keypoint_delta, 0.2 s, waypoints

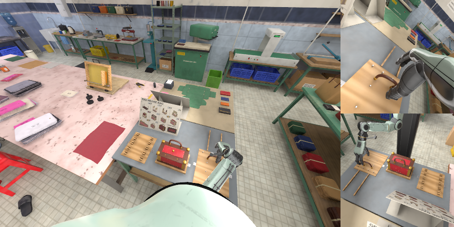R 353 817 376, 0 100 0, 32 0 95, 99, tips 20 -1 149, 31 114 151, 8 119 150, -13 49 80. Base. Head 23 46. Camera 940, 0 72 70, 100 0 0

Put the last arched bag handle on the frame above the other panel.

R500512499505500516495500485t500511500i500494499m500489500r500500500 B500500500
